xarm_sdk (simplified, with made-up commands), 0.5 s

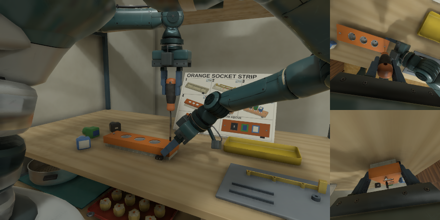R 460 -111 31, 14 66 -73, -98 21 1, 78. L 461 -108 215, 1 0 -100, -13 -99 0, 33. Base. Camera -140 -244 281, 95 25 -20, 25 -97 1
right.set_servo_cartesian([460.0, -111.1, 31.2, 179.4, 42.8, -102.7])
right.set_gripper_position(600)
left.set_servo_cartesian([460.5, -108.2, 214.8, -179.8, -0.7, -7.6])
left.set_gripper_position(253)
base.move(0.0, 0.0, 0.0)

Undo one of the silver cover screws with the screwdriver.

right.set_servo_cartesian([459.9, -111.2, 31.3, 179.4, 42.8, -102.7])
right.set_gripper_position(524)
left.set_servo_cartesian([459.7, -108.4, 205.2, -179.8, -0.8, -13.4])
left.set_gripper_position(0)
base.move(-0.2, -0.1, 0.0)
